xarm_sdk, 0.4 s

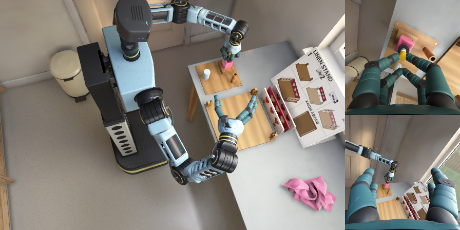R 347 -335 537, 54 84 -7, 78 -47 41, 112, tips 19 -66 131, 19 66 131, -19 66 131, -19 -66 131. L 554 57 151, -5 4 -100, 38 -92 -6, 8, tips 19 12 129, 19 -12 130, -19 -4 131, -19 5 130. Base. Camera -4 -662 1475, 12 34 -93, 95 -31 1
right.set_servo_cartesian([347.3, -335.2, 537.0, 99.6, -65.2, 138.6])
right.set_gripper_position(850)
right.move_thumb(18.6, -65.8, 131.2)
right.move_index(18.6, 65.7, 131.2)
right.move_middle(-18.6, 65.7, 131.2)
right.move_ring(-18.6, -65.7, 131.2)
left.set_servo_cartesian([553.8, 57.2, 151.0, -176.6, 1.9, 22.7])
left.set_gripper_position(61)
left.move_thumb(18.8, 12.2, 129.2)
left.move_index(18.6, -12.0, 130.4)
left.move_middle(-18.6, -4.4, 130.9)
left.move_ring(-18.6, 4.8, 130.5)
base.move(0.0, 0.0, 0.0)

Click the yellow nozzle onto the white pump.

right.set_servo_cartesian([347.1, -335.2, 537.0, 99.6, -65.3, 138.5])
left.set_servo_cartesian([553.8, 57.2, 141.2, -176.6, 1.9, 22.7])
left.set_gripper_position(0)
left.move_thumb(18.8, -12.0, 116.0)
left.move_index(19.1, 27.9, 99.9)
left.move_middle(-18.6, 34.2, 97.4)
left.move_ring(-18.6, -33.1, 98.0)
base.move(0.1, 0.0, 0.0)
